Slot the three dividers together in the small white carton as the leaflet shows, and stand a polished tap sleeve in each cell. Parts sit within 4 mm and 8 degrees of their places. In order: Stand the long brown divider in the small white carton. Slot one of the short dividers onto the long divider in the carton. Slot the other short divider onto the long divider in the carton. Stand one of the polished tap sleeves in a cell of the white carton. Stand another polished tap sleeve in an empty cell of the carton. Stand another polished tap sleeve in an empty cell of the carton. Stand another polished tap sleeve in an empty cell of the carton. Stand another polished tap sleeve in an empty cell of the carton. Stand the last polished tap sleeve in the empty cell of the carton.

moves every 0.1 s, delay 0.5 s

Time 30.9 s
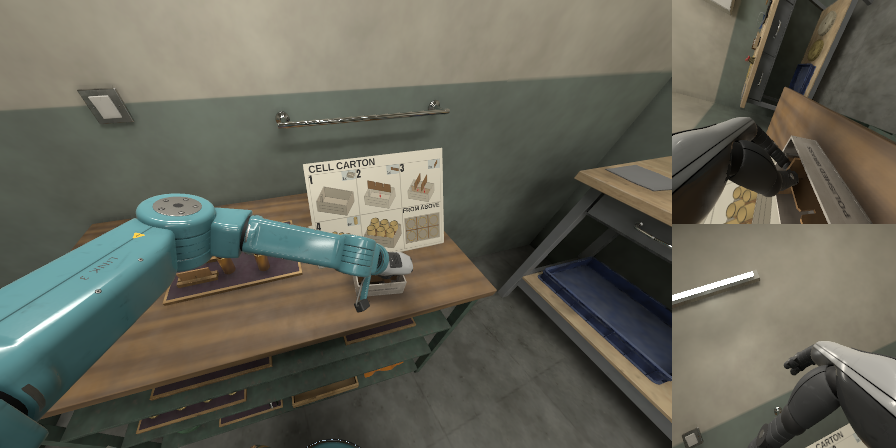C542 R512489318416526547537466586096t515488623i521606624m504606625e602526281 L534623338499591542402506483000t515462624i516448626m507456566e441558311

hold
Li501504499
Lt500498499i500502499
Lt500501500i500500499
L500500500i500499500
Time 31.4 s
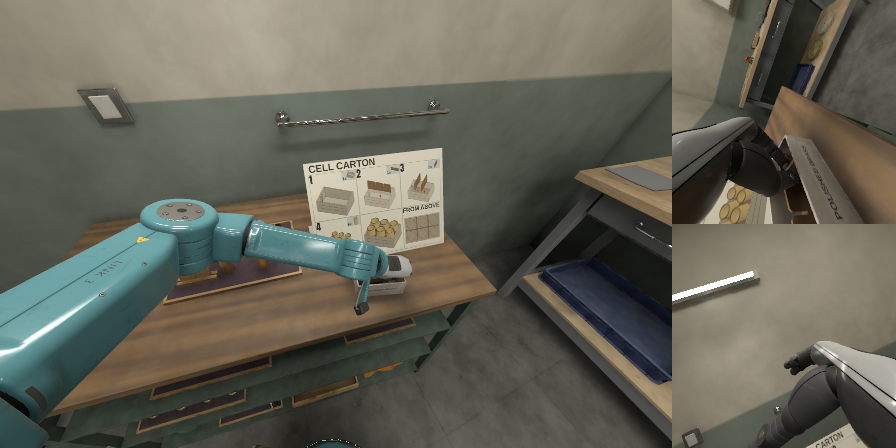C542 R512489318416526547537466586096t515488623i521606624m504606625e602526281 L534625338499591542402507483000t515462624i516448625m507456566e442560311

Lt500502500i500498500
L500498500t500503500
L500493501t500504500i499496500
L498485501500499500500t501509500i499489500m500500502e498487504
L490474500500494500500t501507500i499490500
L481467500500489500500m500500502
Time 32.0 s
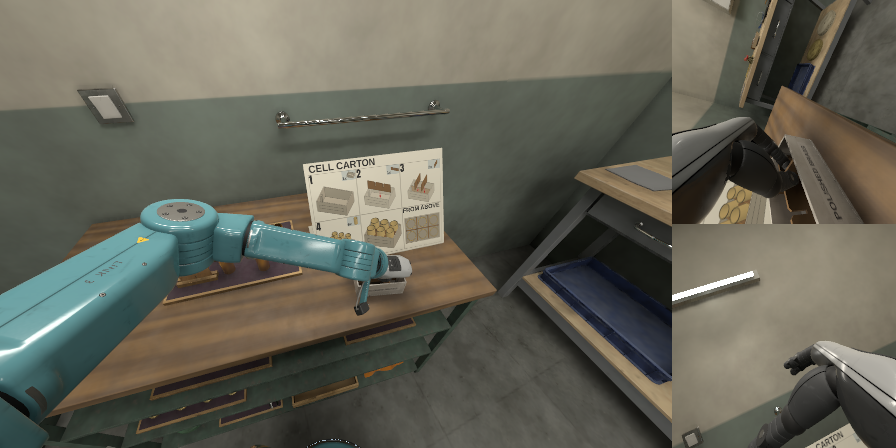C542 R512489318416526547537466586096t515488623i521606624m504606625e602526281 L534625338499591542402506483000t514463624i516446625m507456566e442561311

L472467501499485501500m500500502
L466473502499482501500m500500502
L461483502499481501500m500500502e477490499
L457492502499481501500m500500502e475493497
L454497502499481501500m500500502e474498495
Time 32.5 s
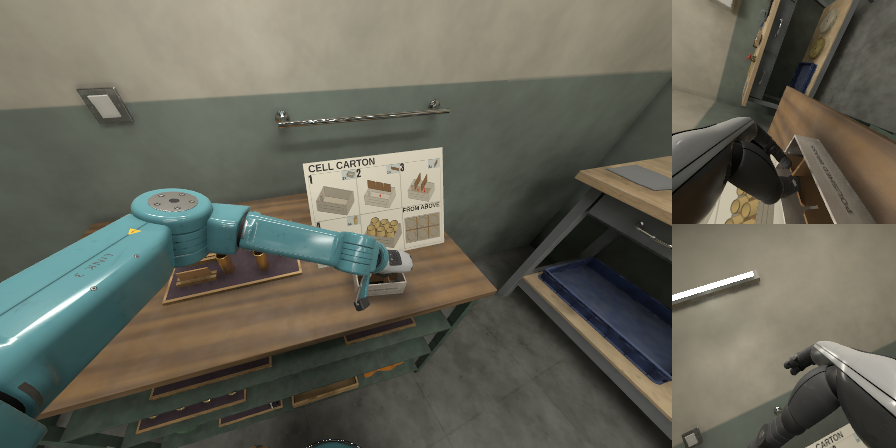C542 R512488318416526547538466586096t515488623i521606624m504606625e602526281 L532618338497591542402506479009t515471624i516437625m507456568e440556312

L453499502499481501500m500500502e473500494
L453501503499481501500m500500502e474501493
L453501503500481501500m499500502e475501492
L453500502500480501500m499500502e475499492
L453501502499480501500e476498491
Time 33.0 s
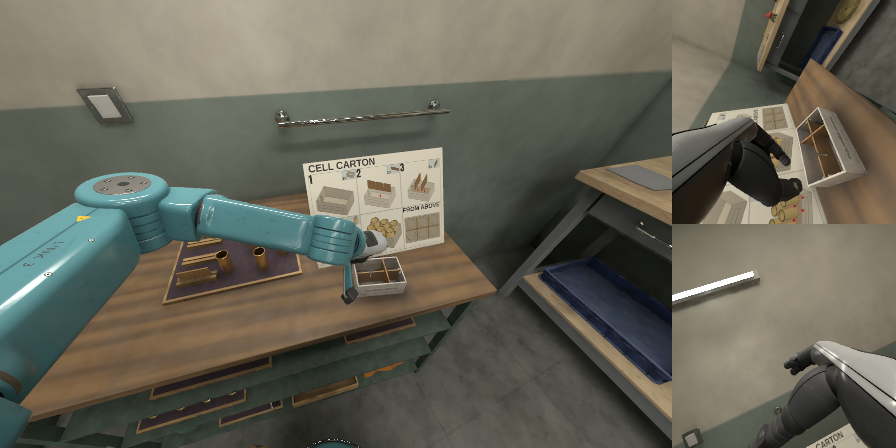C542 R512488318416526547537466586096t515488623i521606624m504606625e602526281 L513606339484591538414505449011t515472624i515434625m507457570e427550312

L453501503499481501500
L453500503499481501500
L453500502499481501500
L453500503499481501500
L453500503499481501500e478496486
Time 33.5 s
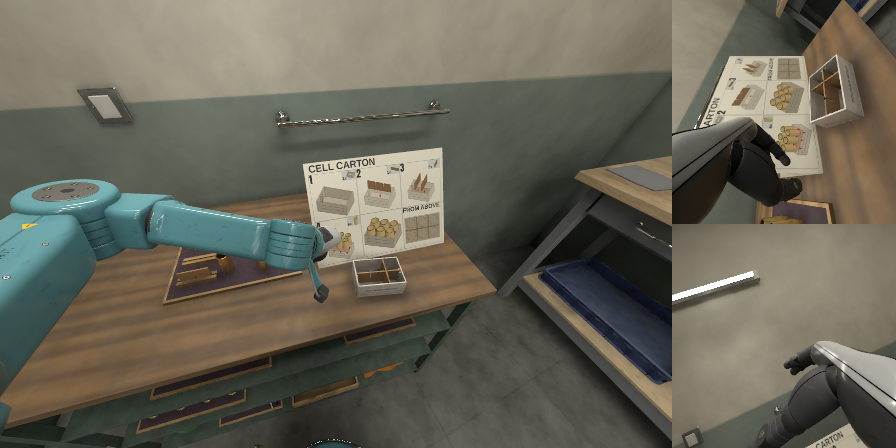C542 R512488318416526547537466586096t515488623i521606624m504606625e602526281 L487606340471591529437505422011t515472624i515434625m506457573e412550308

L452500503499481501500e480493486
L452500503499481501500
L453501503499481501500
L453503503499481501500
L453505503499481501500
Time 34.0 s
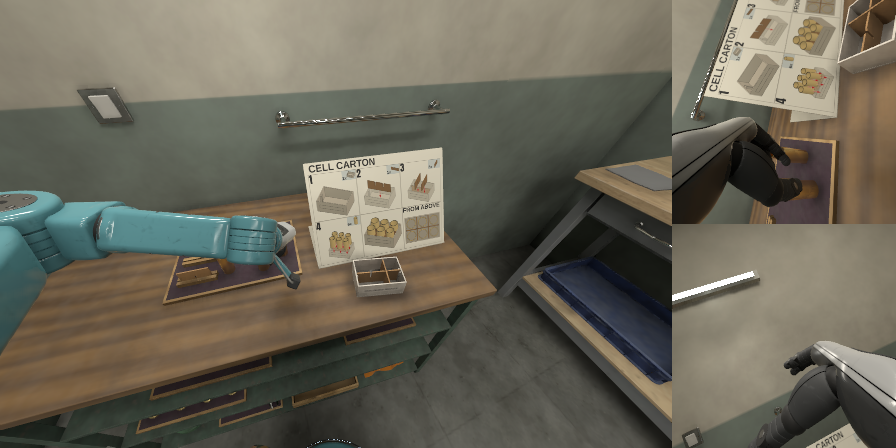C542 R512488318416526547537466586096t515488623i521606624m504606625e602526281 L461606341463592515469503405011t515472624i515434625m506457574e399550300

L454509503500481501500
L456512503500482501500
L462513502499484501500e492500491
L470512502499487501500
L484508501500492501500
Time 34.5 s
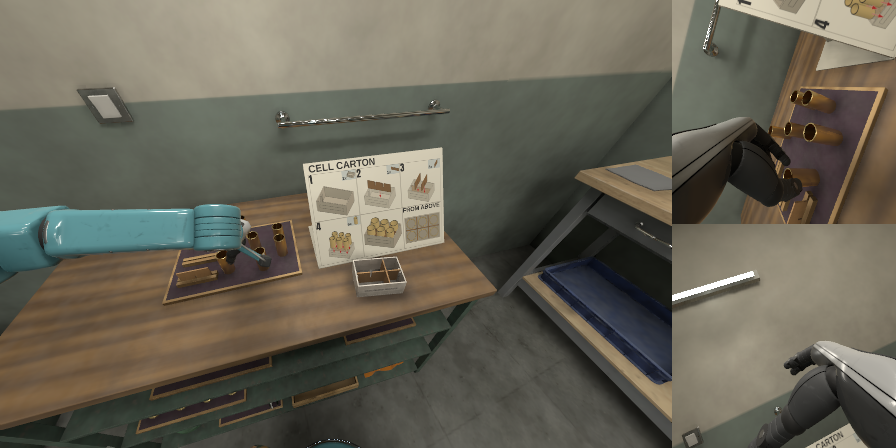C542 R512488318416526547537466586096t515488623i521606624m504606625e602526281 L434607342459591499504501400011t515472624i515434625m506457574e387548292

L495503500
hold
hold
L498508499
L495515499500501499500
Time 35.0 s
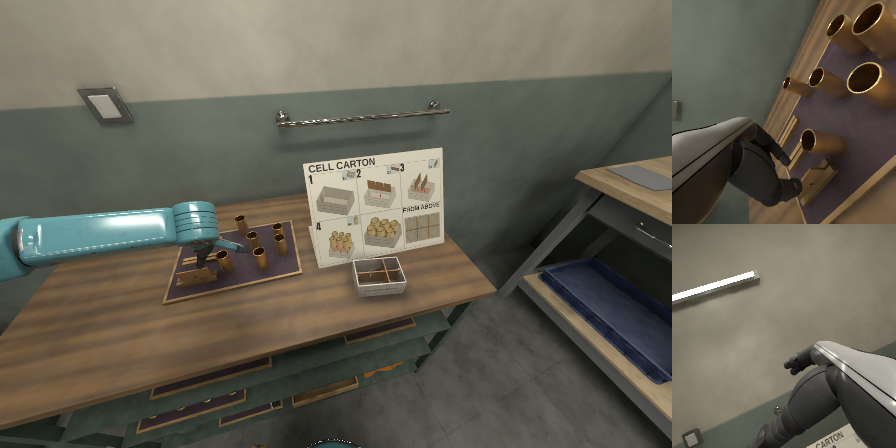C542 R512488318416526547537466586096t515488623i521606624m504606625e602526281 L413613342461591485535499406011t515472624i515434625m506457574e382549286

L494518498
L494517498
L495513498
L497508498
hold
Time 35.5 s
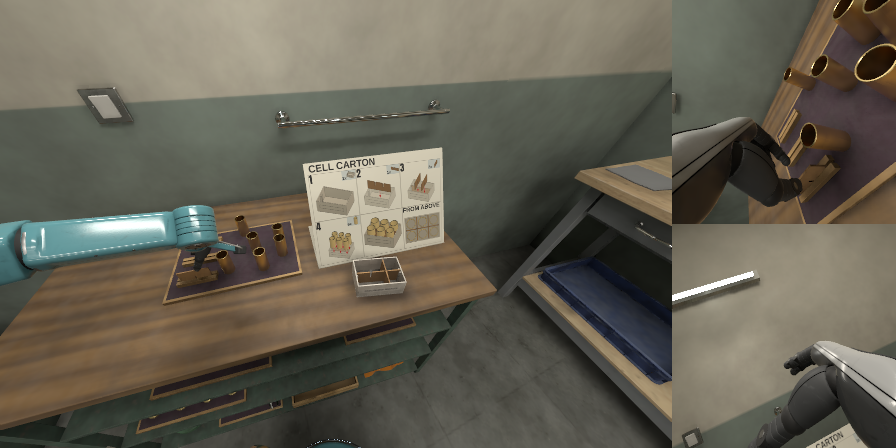C542 R512488318416526547537466586096t515488623i521606624m504606625e602526281 L411616342461590484537500407011t515472624i515434625m506457574e382550285

L500501500
Lt500498500i500503500
Lt500496500i500505500
Li500505500
Lt500497500i500505500
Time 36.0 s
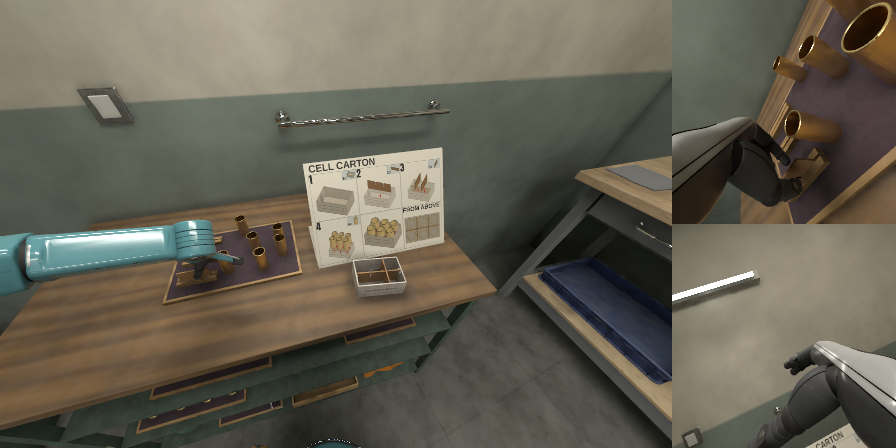C542 R512488318416526547537466586096t515488623i521606624m504606625e602526281 L408623341461591484537500407011t515472624i515434625m506457574e381552284

Lt500497500i501505500
Lt500497500i501505500
Lt500497500i501506500
Lt499497501i500505500
Lt499497500i500505499
Lt500496500
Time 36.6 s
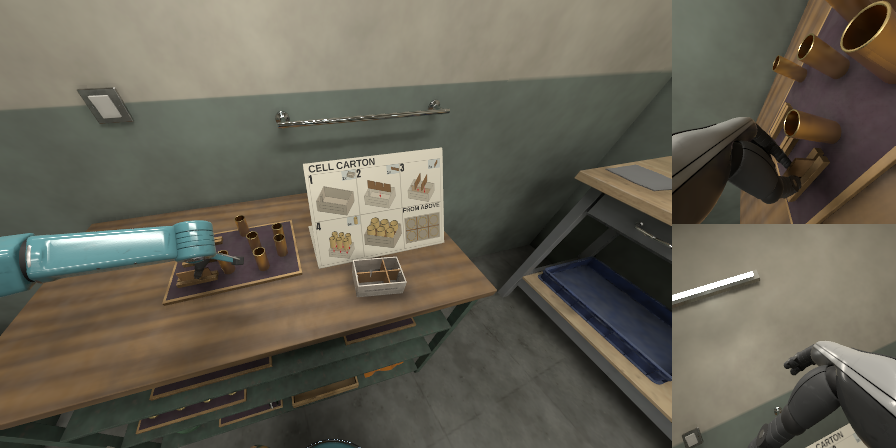C542 R512488318416526547537466586096t515488623i521606624m504606625e602526281 L408623341461591484537500407006t515469624i516439626m506457574e381553284

L500498500t500496500i500501500
L500490500t501496499i501504499m500500499
L501480500500501500500t501495498i501507498m501500497
L508469499500505500500t500494498i501508497
L516462499500511500500i501507498m500500497
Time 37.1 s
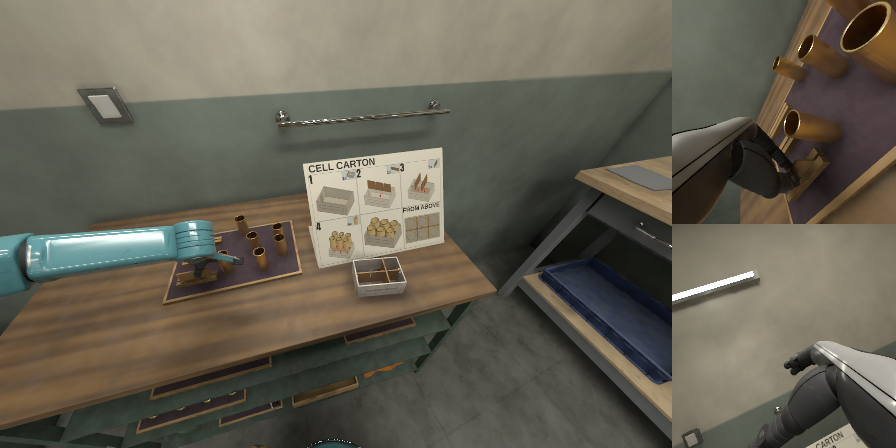C542 R512488318416526547537466586096t515488623i521606624m504606625e602526281 L408623341461591484537500407000t515464625i516447626m506457574e381553284

L523461499499515499500m500500497e496483498
L528465498499517499500t501494498m500500497
L532473498499518499500
L537481498499518499500m500499498
L542490498499519499500
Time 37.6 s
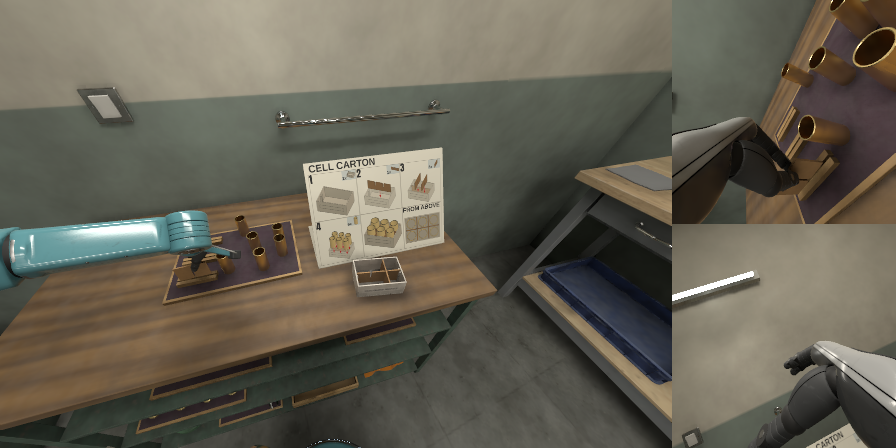C542 R512488318416526547537466586096t515488623i521606624m504606625e602526281 L410614341461591486534500406000t515463624i517449626m506457572e380550283

L545496498499519499500
L546499498499518498500
L547500498499518498500e518498519
L547501498499519498500
L546500498499519499500
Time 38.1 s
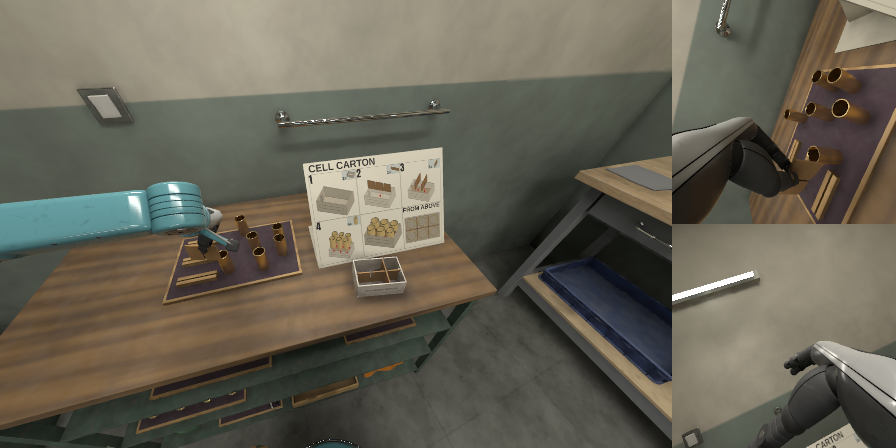C542 R512488318416526547537466586096t515488623i521606624m504606625e602526281 L426598341460591498502498400000t515463624i517449625m506456568e380544284

L546500498499518499500
L547500498499518498500
L547500498499518498500e523499516
L546500498499519498500e525497515
L546500498499519498500
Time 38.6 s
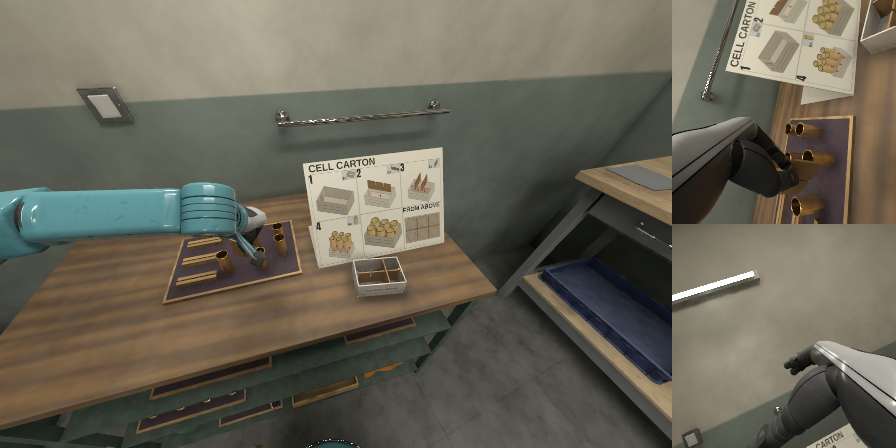C542 R512488318416526547538466586096t515488623i521606624m504606625e602526281 L451597340463592510467497406000t515463624i517449625m506456567e390544294

L546501498499519498500
L545503498499518498500
L544505498500518498500
L544509498500519498500e526504509
L543513498499519499500
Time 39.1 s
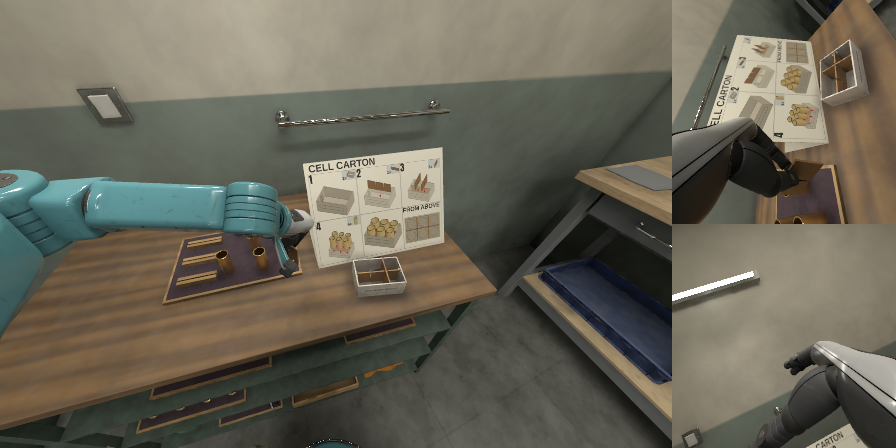C542 R512488318416526547538466586096t515488623i521606624m504606625e602526281 L477597339470593520437496422000t515463624i517449625m506456567e403544303

L542516498499519499500
L541518498499518498500
L535517499499516498500
L527515500500513498500
L515508500500507499500
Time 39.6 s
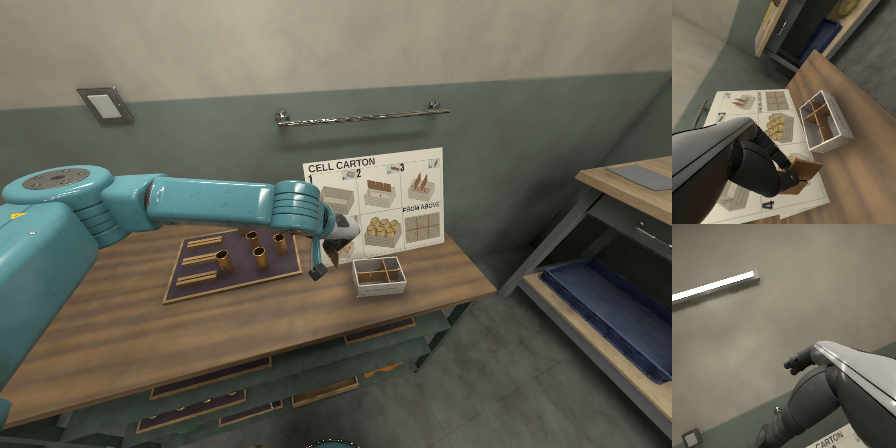C542 R512488318416526547538466586096t515488623i521606624m504606625e602526281 L502599338481594527414497449000t515463624i517449625m506456567e417546310

L505503500
hold
hold
L499500500501500498500
L500502500502499494500
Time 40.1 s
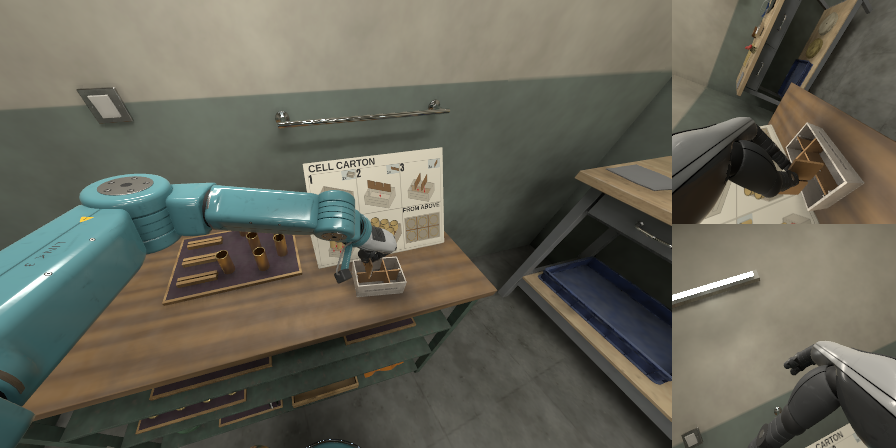C542 R512488318416526547538466586096t515488623i521606624m504606625e602526281 L522608338492595530403498478000t515463624i517449625m506456567e431551312

L501503501503498490500
L501504501502499492500
L500504500
L500505500e499500500
L500505500
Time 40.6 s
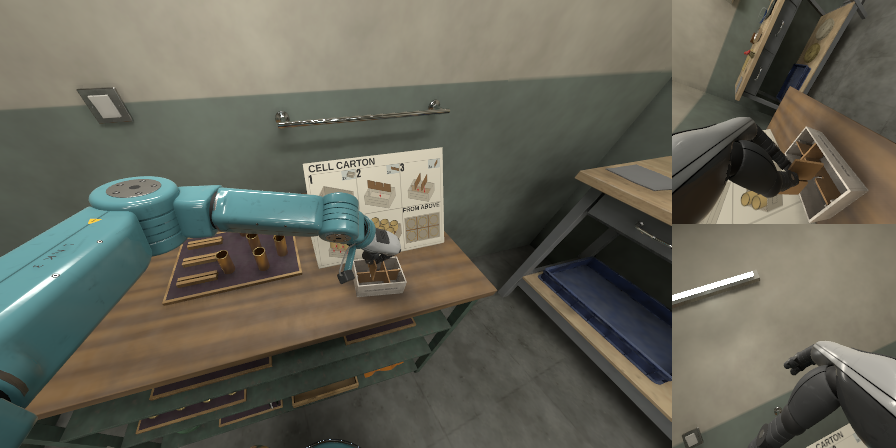C542 R512488318416526547537466586096t515488623i521606624m504606625e602526281 L524608338493595531402500479000t515463624i517449625m506456567e432552312

L500505500
L500505502
L500503504
L500502502
L500502500
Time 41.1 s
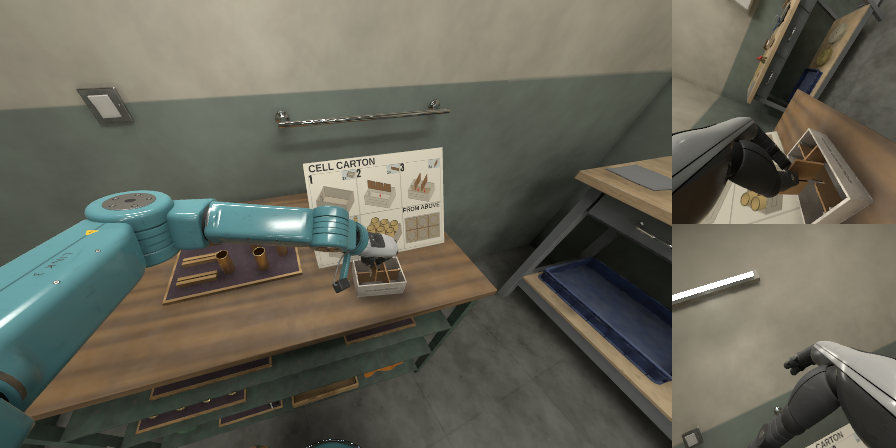C542 R512488318416526547537466586096t515488623i521606624m504606625e602526281 L524611338502594533403510478000t515463624i517449625m506456567e428556311

L500504499501500500500t502493498i501505498m500500499
L500505499502500500500
L500506498503500500500
L500506498503500500500
L500505498503500500500
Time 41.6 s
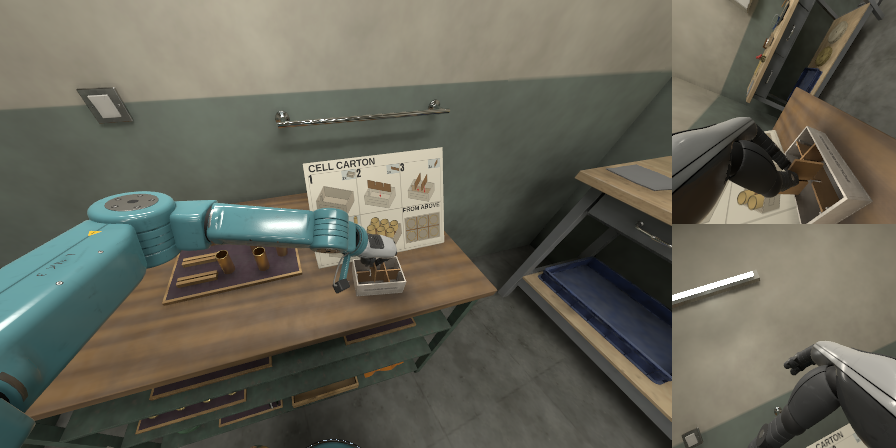C542 R512488318416526547538466586096t515488623i521606624m504606625e602526281 L524612339502594533403510478000t515463624i517449625m506456567e429557311

L500505498
L500506498502500500500
L500506499503500500500
L500506499503500501500
L500506499502500501500
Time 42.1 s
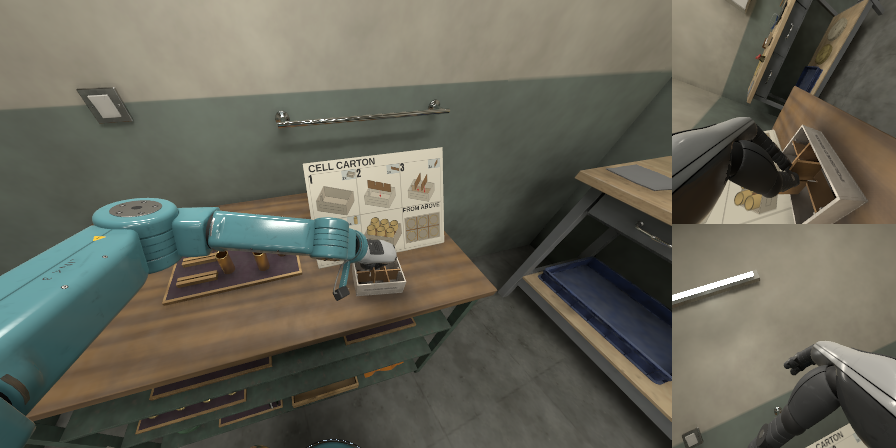C542 R512488318416526547537466586096t515488623i521606624m504606625e602526281 L524615338502593536403511478000t515464625i517451625m506456566e428559310

L501506499502500500500
L500506499502500500500
L500505499502500500500
L500506499
L500506499
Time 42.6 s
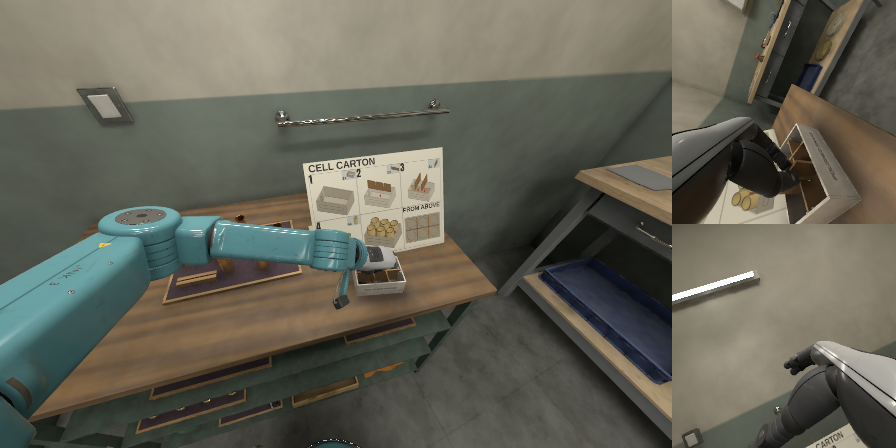C542 R512488318416526547537466586096t515488623i521606624m504606625e602526281 L524618338501591541403511479000t515464625i517451625m506456566e429563309

L500506500
L500505500
L500505500
L500506500
hold
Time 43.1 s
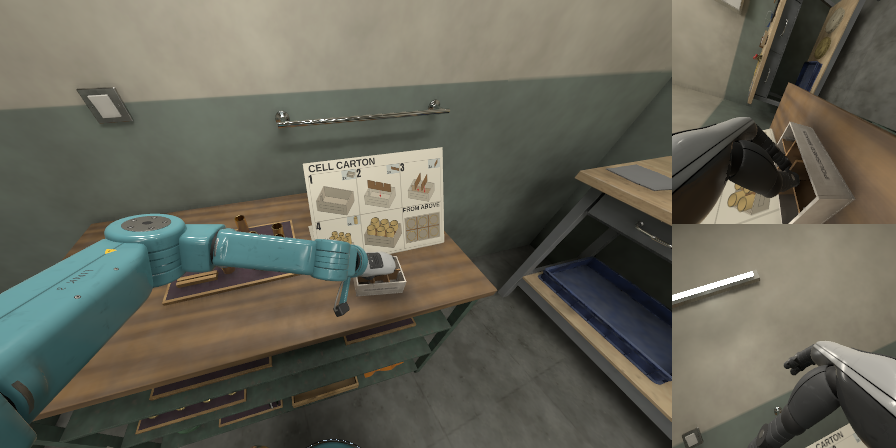C542 R512488318416526547537466586096t515488623i521606624m504606625e602526281 L524621337501590544403511479000t515464625i517451625m506456566e429566308

L500502500t502492498i500503499
hold
hold
hold
Lt502494498i500502499
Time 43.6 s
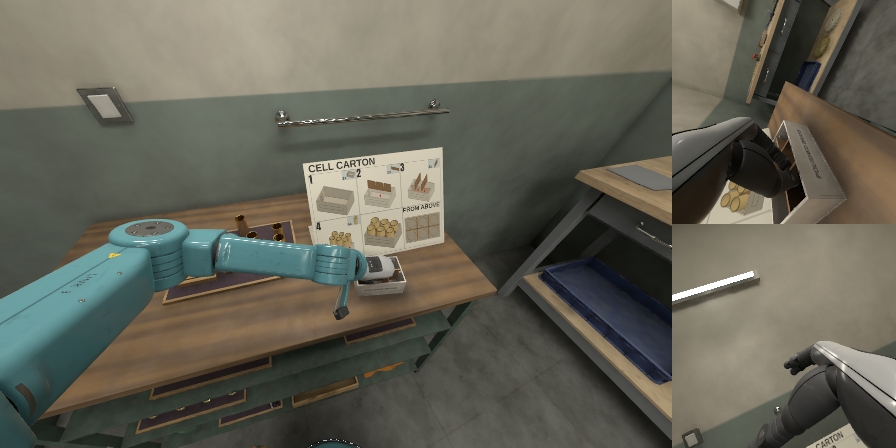C542 R512488318416526547537466586096t515488623i521606624m504606625e602526281 L524624337501590544403511480000t515464625i517451625m506456566e429568308

L499501501t501498500i500501500
Lt500501500i500499500
Lt500501500
L499500500t500502500i499498501
L500499500t500502499i499496501
L500493500t501505499i499491501m500500501
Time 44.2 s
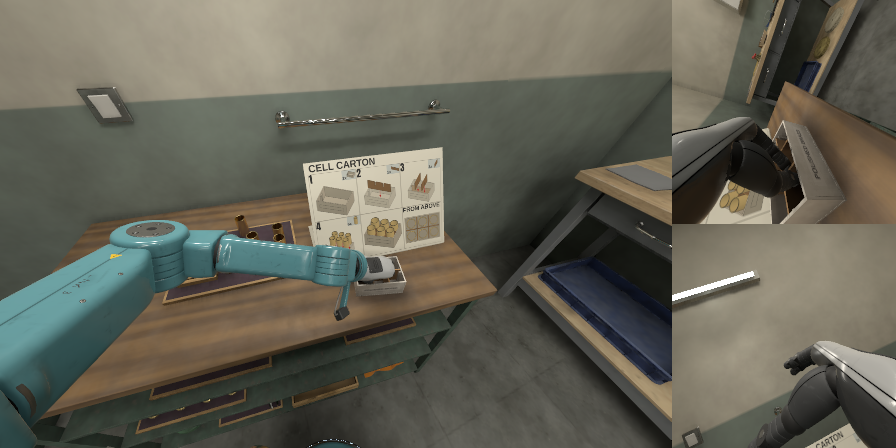C542 R512488318416526547537466586096t515488623i521606624m504606625e602526281 L525624337501590544403512480000t515463625i517450625m506456566e429568308

L500484499t500502500m500501504e499489503
L498472490500497498500t500506500i499490500m500501505e494487503
L494464481499493496500t500510500i499488499m500500502e490490501
L485468483497489493500t500515500i499485500m500500502e482496498
L477477490495487491500t500516500i499484500m500500502
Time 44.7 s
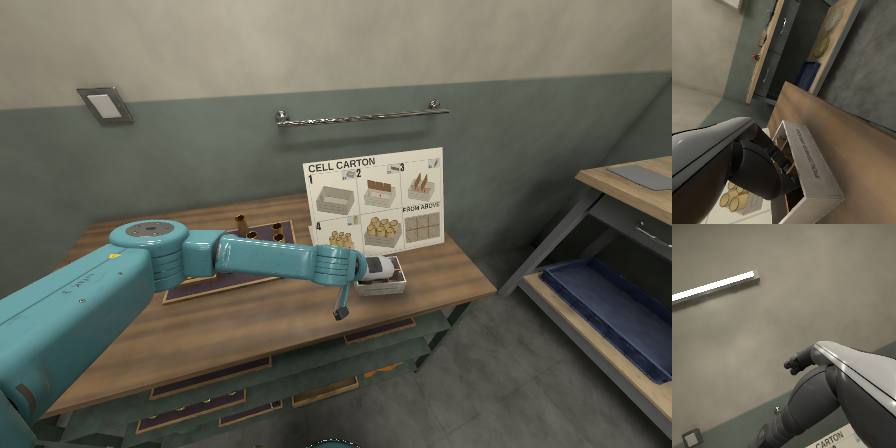C542 R512488318416526547537466586096t515488623i521606624m504606625e602526281 L524624337501590544403511479000t515467624i516448626m506456566e429568308

L471488501493486490500t500510500i500489500
L467496510492487489500t500503500m500500502
L466501514491487488500t500498500m500500502
L466502515492487488500
L465501516492487489500
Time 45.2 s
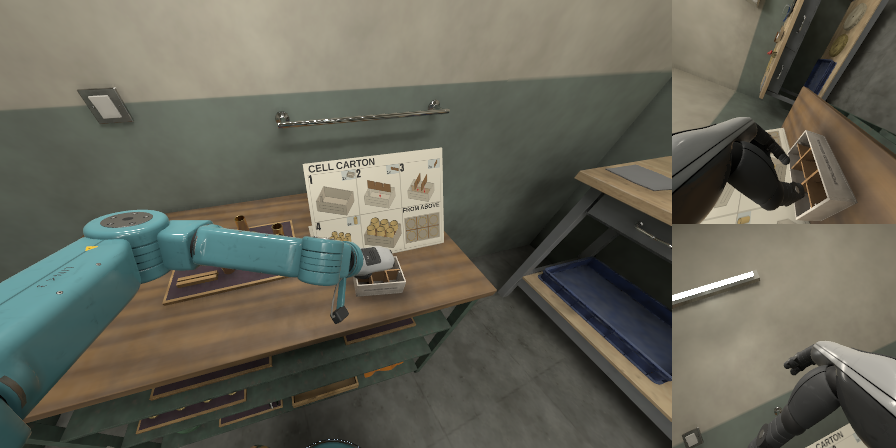C542 R512488318416526547537466586096t515488623i521606624m504606625e602526281 L520609331503591541407518467023t515481624i515430626m507456571e424563308

L465501516492488489500e469497481
L466501515492488488500
L466501515492487488500
L465501515492487489500
L465501515492487489500
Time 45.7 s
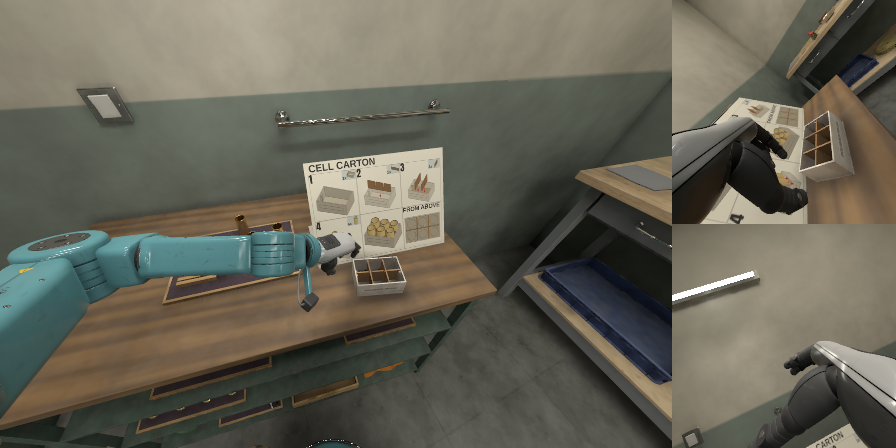C542 R512488318416526547537466586096t515488623i521606624m504606625e602526281 L502607336515594529424530442031t515485624i515421625m506456574e406566300

L466501515492487488500
L466502514491487488500
L465502514492487489500
L465501515492487489500
L466501515492487488500
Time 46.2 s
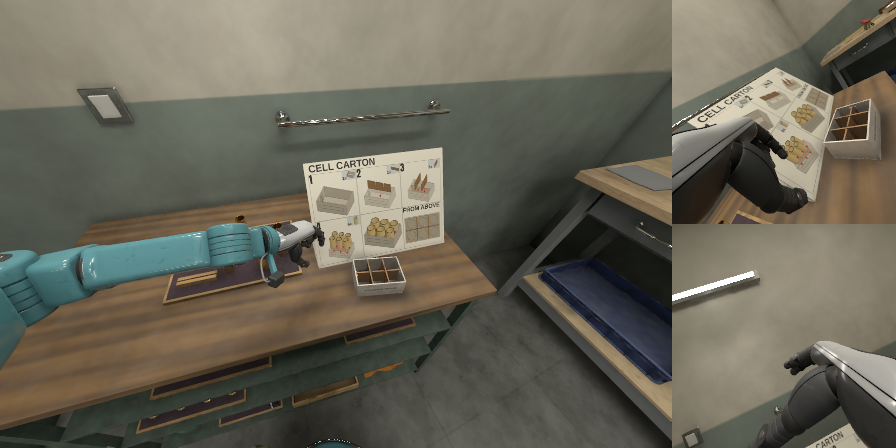C542 R512488318416526547537466586096t515488623i521606624m504606625e602526281 L484608344529594520447533422031t515485624i515421625m506456574e390565289

L466502514492487488500e489490488
L466502514492487489500
L465501514492488489500
L465502514492488488500
L466502514492487488500
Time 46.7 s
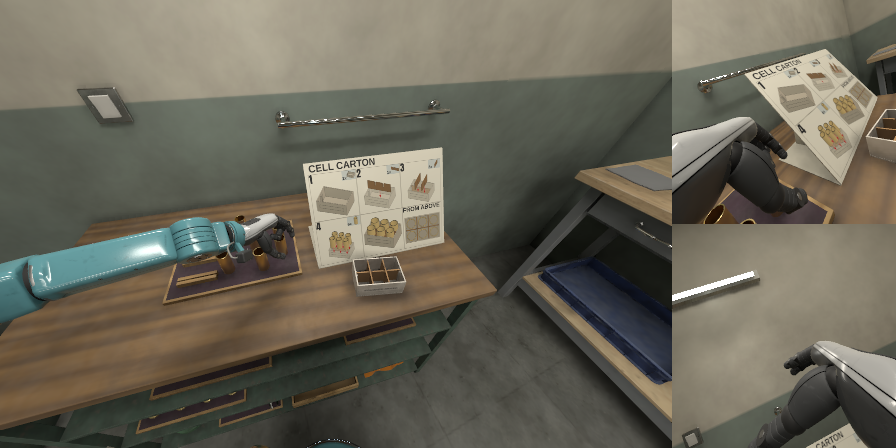C542 R512488318416526547537466586096t515488623i521606624m504606625e602526281 L466608352546588514475528407031t515485624i515421625m506456574e381563279

L466502514492487489500
L466501514492487489500
L470501512493489490500
L476501509494491492500
L486501506497495496500
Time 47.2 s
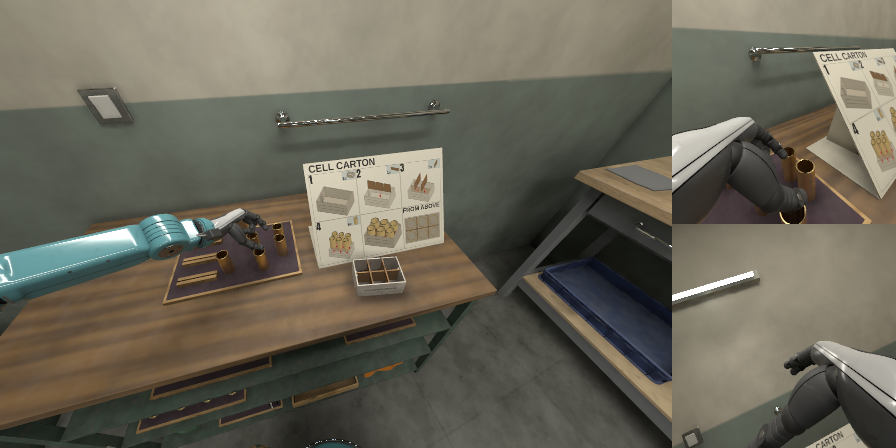C542 R512489318416526547537466586096t515488623i521606624m504606625e602526281 L448609360561578514503515401031t515485624i515421625m506456574e376558274

L495501502499498499500
L500500500
hold
L501501500
L505507501
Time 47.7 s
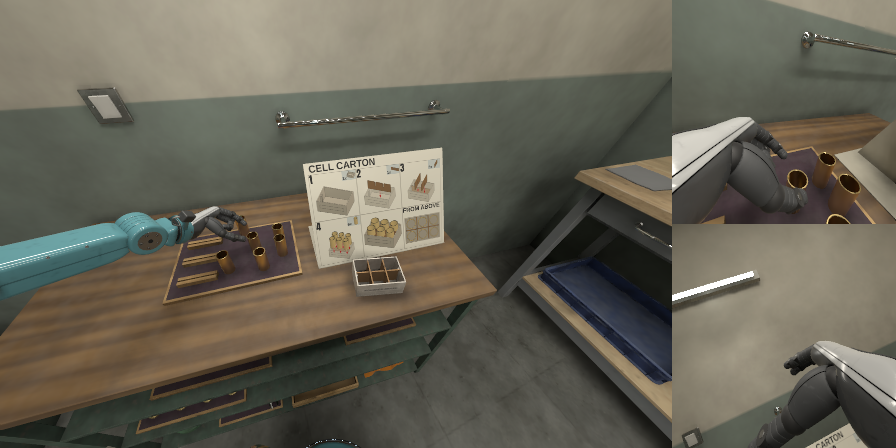C542 R512489318416526547537466586096t515488623i521606624m504606625e602526281 L433609366571568518524500403031t515485624i515421625m506456574e374555271

L510513502
L511516503
L509515502t500497500i500503500
L505511501t500495500i500505500
L503507501t500495500i500505500
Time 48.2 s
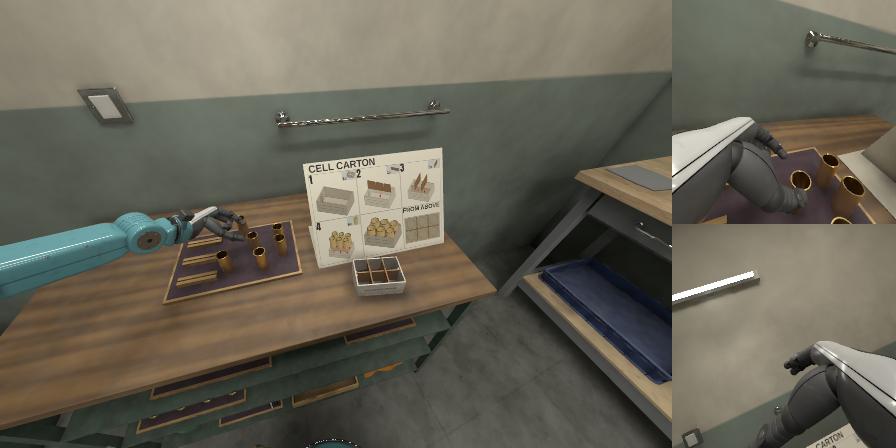C542 R512489318416526547537466586096t515488623i521606624m504606625e602526281 L432610366571568518525500403031t515485624i515421625m506456574e374555272

Lt500495500i500505500
Lt500496500i500505500
Lt500496500i500505500
Lt500496500i500505500
Lt500496500i500505500
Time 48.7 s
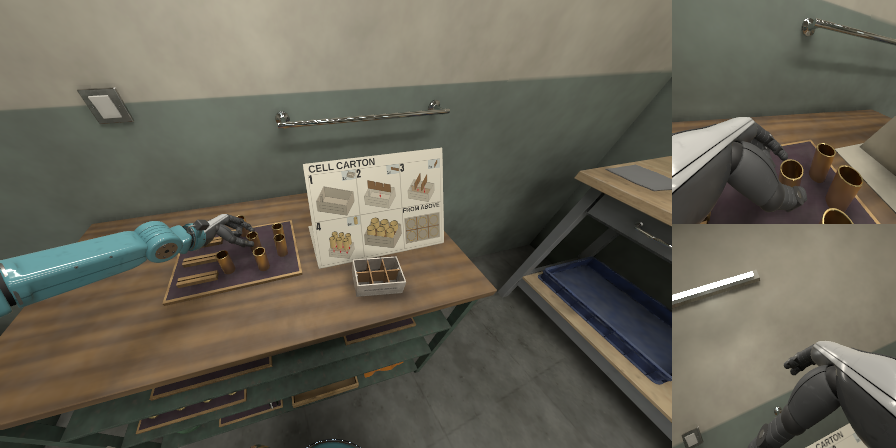C542 R512489318416526547537466586096t515488623i521606624m504606625e602526281 L437617367571568518525500403026t515482624i515425625m506456574e377560274

Lt500495500i500501500
Lt500496499i500505499
L501498500t500492498i501510497m500500497
L502485500500499501500t501488497i502515496
L504469499500497500500m500500497
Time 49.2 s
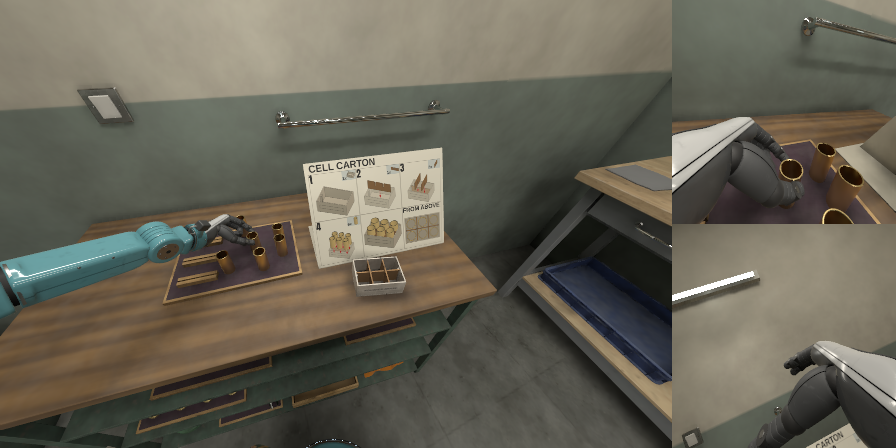C542 R512489318416526547537466586096t515488623i521606624m504606625e602526281 L437617367571568518525500403017t515476625i515431626m507456574e377561274

L510457496501496500500t502486497m500500497
L517453493501496500500m500500497
L529461490500495499500m500500497e500494503
L541472486500495499500e506502510
L548485483501496499500m500500497e512512515
L550494482501496499500e517519518
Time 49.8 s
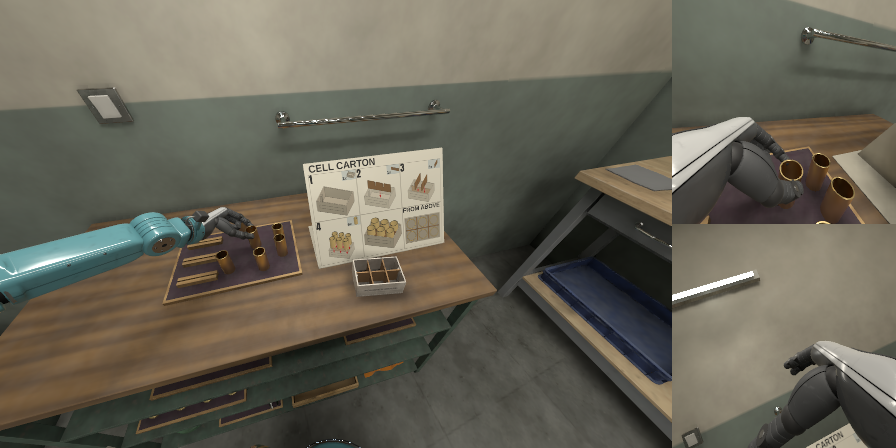C542 R512489318416526547537466586096t515488623i521606624m504606625e602526281 L438609367570568520528500404015t515475624i515433625m507456571e376559273

L551499481501496499500m500500497e522523521
L551499481501496499500e528525523
L552500481501496499500e533526524
L552500482501496499500m500499498e539526525
L552501481501497499500e544525524
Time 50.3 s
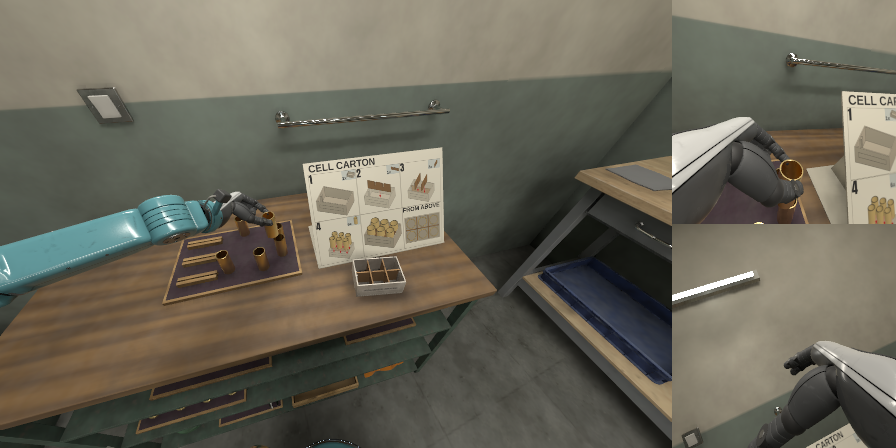C542 R512488318416526547538466586096t515488623i521606624m504606625e602526281 L458593360568568527536501407015t515475625i515433625m507456566e377559276

L551501481500497499500e548523522
L551500481501496499500e552521519
L551500481501496499500e556518516
L552500481501496499500e558515513
L552500482501496499500e559512509
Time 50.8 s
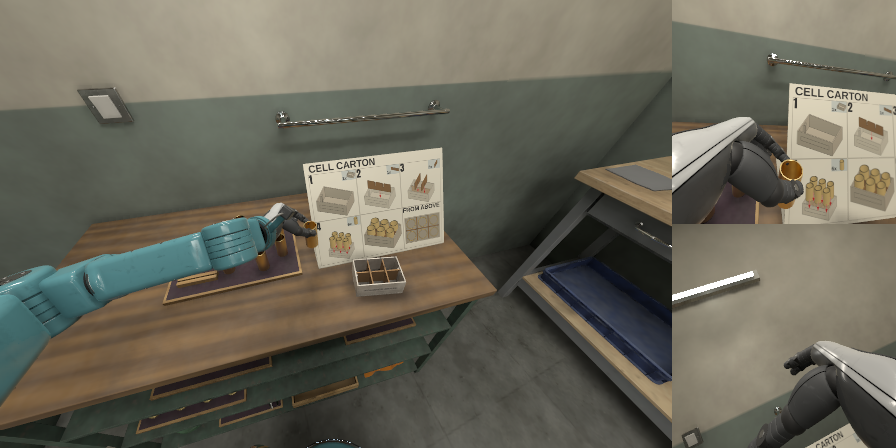C542 R512489318416526547537466586096t515488623i521606624m504606625e602526281 L486593350567566534543502410015t515475625i515433625m507456563e393573288

L552501483500496499500e560508504
L550504487500496500500e558505500
L544513501499494501500e552502497
L535522516497492502500e543500496
L519524525496493503500e526499497
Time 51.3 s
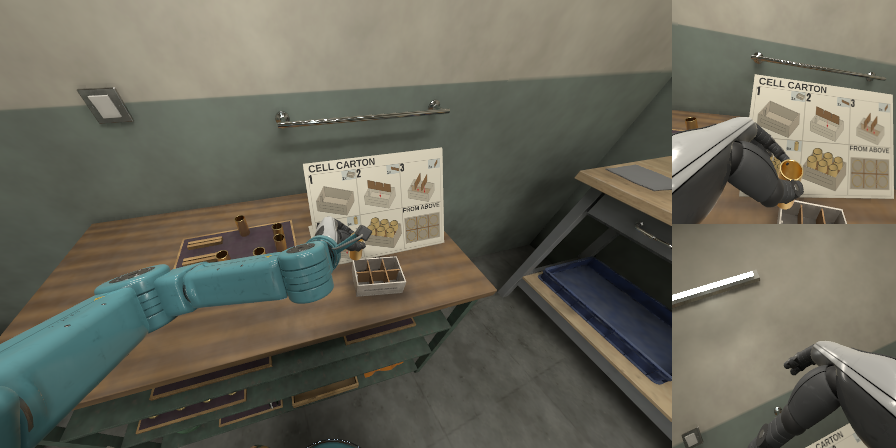C542 R512488318416526547537466586096t515488623i521606624m504606625e602526281 L514593340566564540550502413015t515475625i515433625m507455562e422583298

L505522526496495502500e511499499
L498513517498498501500
hold
L498500501500500500500
hold
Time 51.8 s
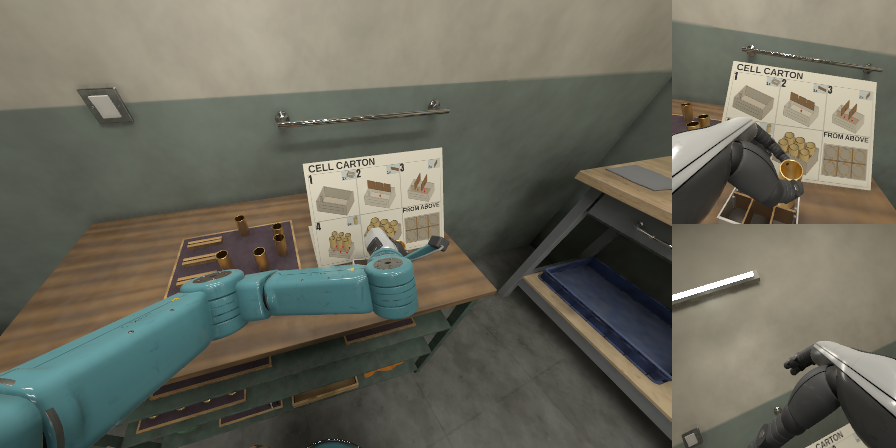C542 R512488318416526547538466586096t515488623i521606624m504606625e602526281 L537599341560566545560501420015t515475625i515433625m507455562e451586298

hold
hold
L501504500
L502508500
L501511500
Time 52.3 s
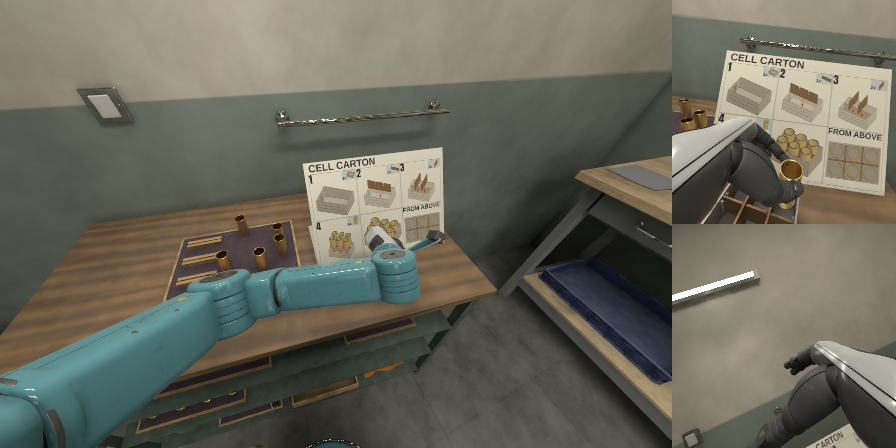C542 R512488318416526547537466586096t515488623i521606624m504606625e602526281 L537604346557568545562500422015t515475625i515433625m507455562e454585297

L500513500
L500518500
L500521500
L500520500
L499516500e499503497
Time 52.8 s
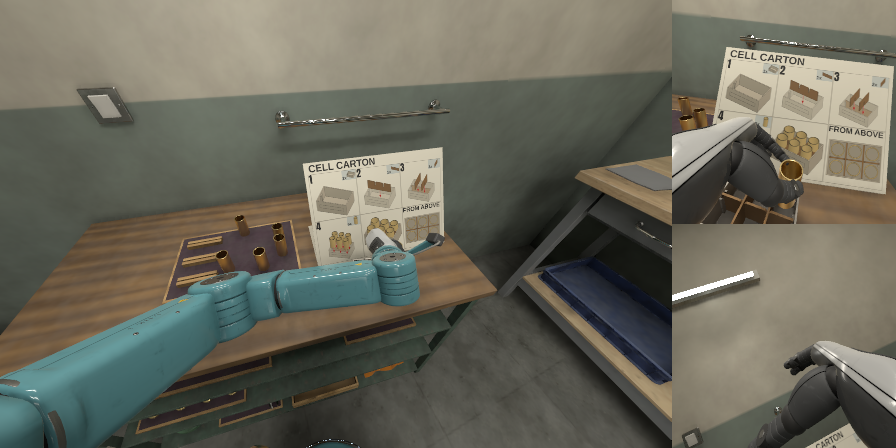C542 R512488318416526547537466586096t515488623i521606624m504606625e602526281 L537606347557568545562500422015t515475625i515433625m507455562e454586297

L499511500e499501499
L500507500e499501499
hold
hold
hold
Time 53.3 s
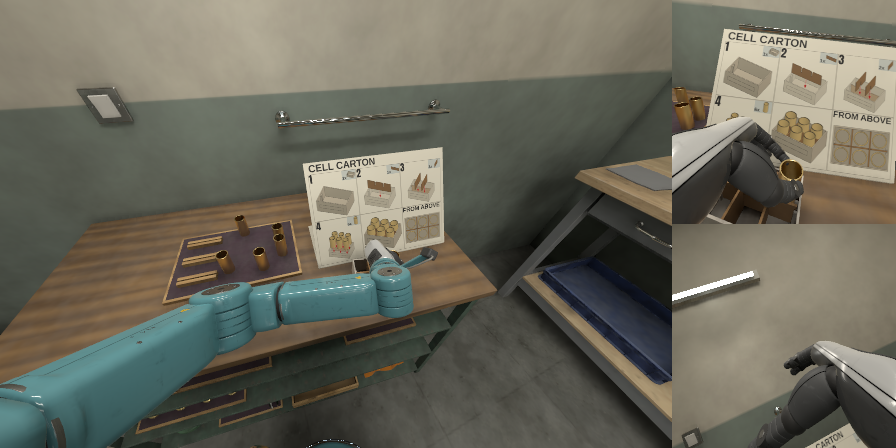C542 R512488318416526547537466586096t515488623i521606624m504606625e602526281 L537616347557568545562500422015t515475625i515433625m507455562e454590294

Lt501493499i501506499
Lt501500500i500501500
Lt500501500i500499500
Lt500502500i500499500
L500499500t500502500i500498500
L500498500t500503500i500498500
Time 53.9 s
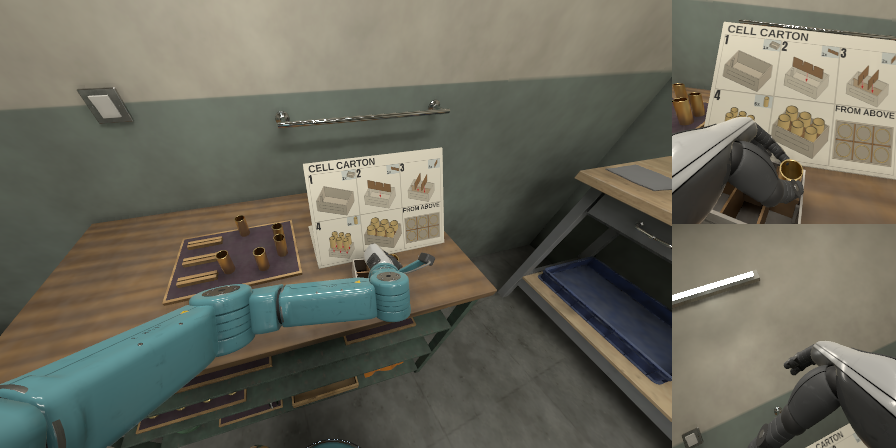C542 R512488318416526547537466586096t515488623i521606624m504606625e602526281 L537619347557568545562500422015t515475625i515433625m507455562e454590294

L500493500t500506500i500494500m500501504
L499485500t500501500i500498500m500501506
L492473501500502500500t500504500i500494500m500500506
L481467501500504500500t500504500i500495500m500500506e477490512
L465476502500506500500m499500506e459492511
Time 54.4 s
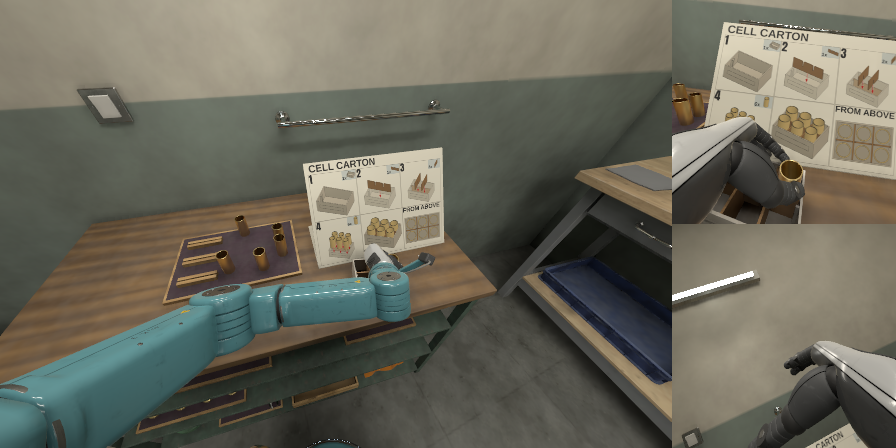C542 R512488318416526547537466586096t515488623i521606624m504606625e602526281 L537619347557568545562500422020t515478625i515430626m507455562e454590294

L452492502500506500500e444497504
L446499502500507500500e437498497
L445500502500507500500m500500501e436494493
L445501503500507500500e437490489
L445500503500506500500e439486484
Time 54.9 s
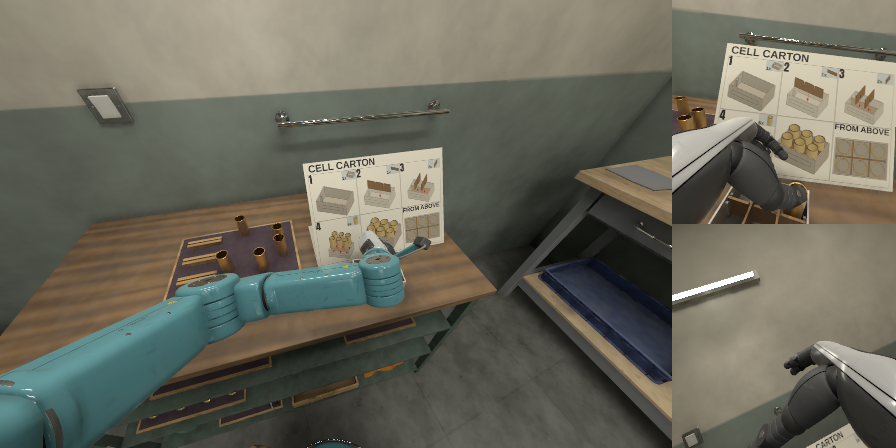C542 R512488318416526547537466586096t515488623i521606624m504606625e602526281 L531607347559568543559500419029t515483625i515423626m507456571e449587297

L445500502500506500500e441481480
L446500502500507500500e443477476
L446500503499507500500e447473473
L445501503499507500500e452470470
L445502503500507500500e457469468
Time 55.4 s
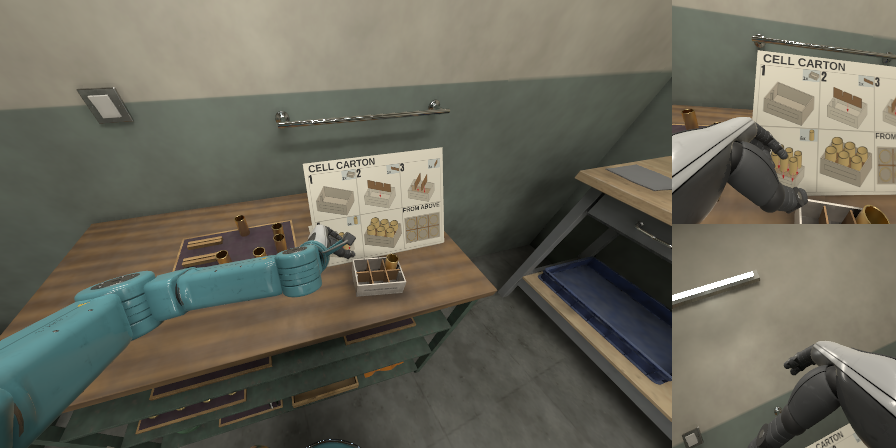C542 R512488318416526547537466586096t515488623i521606624m504606625e602526281 L502606348564568536548500412031t515485625i515422626m506456574e416584295

L445503502500507500500e464468468
L445504503500506500500e470469469
L447505503500506500500e477471473
L454505502500506500500
L463504502500505500500
